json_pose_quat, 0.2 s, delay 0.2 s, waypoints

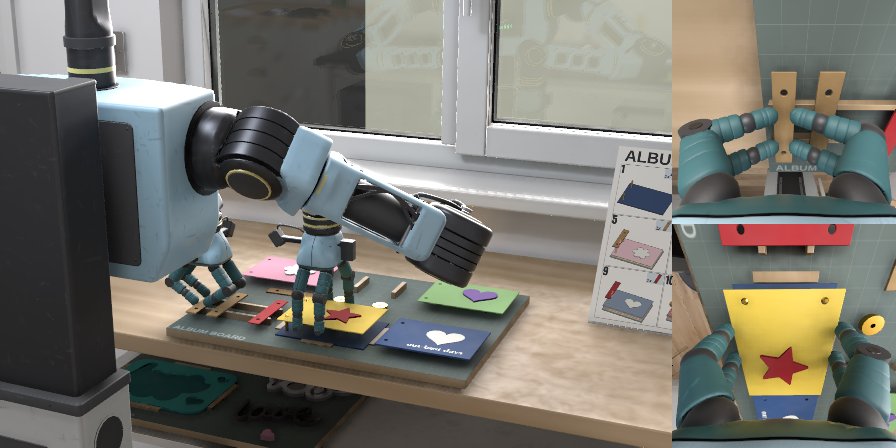R 360 -184 848, 0 0 -100, 100 1 0, 102, tips 19 -58 132, 19 60 131, -19 60 131, -19 -58 132. L 359 30 822, 0 0 -100, 0 -100 0, 9, tips 19 13 109, 19 -13 109, -19 -13 109, -19 13 109. Base. Camera -1130 -885 1513, 87 40 -30, 41 -91 -1
{"right": {"position": [0.360, -0.184, 0.848], "rotation": [0.001, 0.703, 0.711, 0.001], "gripper": 0.102, "thumb": [0.019, -0.058, 0.132], "index": [0.019, 0.060, 0.131], "middle": [-0.019, 0.060, 0.131], "ring": [-0.019, -0.058, 0.132]}, "left": {"position": [0.359, 0.030, 0.822], "rotation": [0.002, -1.000, 0.001, 0.000], "gripper": 0.009, "thumb": [0.019, 0.013, 0.109], "index": [0.019, -0.013, 0.109], "middle": [-0.019, -0.013, 0.109], "ring": [-0.019, 0.013, 0.109]}, "base": [0.000, 0.000, 0.000]}

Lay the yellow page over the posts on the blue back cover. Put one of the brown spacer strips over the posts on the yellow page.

{"right": {"position": [0.361, -0.183, 0.839], "rotation": [-0.002, 0.704, 0.710, 0.005], "gripper": 0.088, "thumb": [0.019, -0.053, 0.133], "index": [0.019, 0.051, 0.133], "middle": [-0.019, 0.051, 0.133], "ring": [-0.019, -0.051, 0.133]}, "left": {"rotation": [-0.003, -1.000, -0.002, -0.004], "gripper": 0.000, "thumb": [0.019, 0.010, 0.107], "index": [0.019, -0.009, 0.106], "middle": [-0.019, -0.008, 0.106], "ring": [-0.019, 0.009, 0.106]}}
